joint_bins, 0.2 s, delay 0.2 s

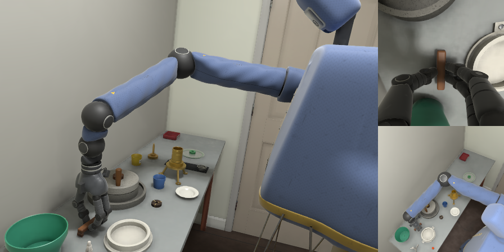R joints 98 -18 -115 79 -64 12 1, 637 367 33, 0 0 -100, -99 -12 0, 14, tips 0 -18 175, 15 17 178, -15 19 177. Torso joints 683. Base. Camera 27 869 579, 47 -84 -25, -85 -51 11

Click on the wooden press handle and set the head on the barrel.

137 130 134 132 124 134 127 1 128 128 128 128 128 128 128 128 128 128 128 128 128
